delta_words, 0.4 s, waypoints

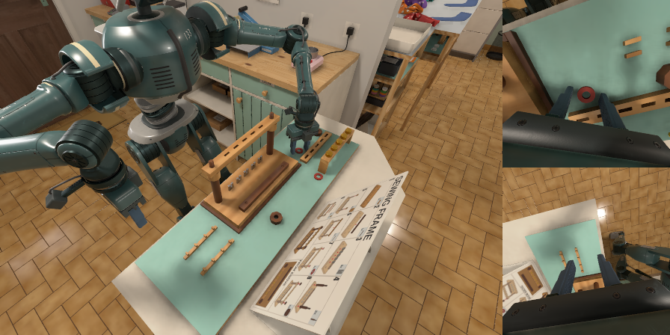R -265 470 293, 0 100 0, -78 0 63, 42. L 180 682 723, 0 100 1, 93 -1 36, 49. Base. Camera 712, -1 74 68, 100 2 0

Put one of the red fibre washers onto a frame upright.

R right 0 L down 1 tipaway 0 close 42 B500500500
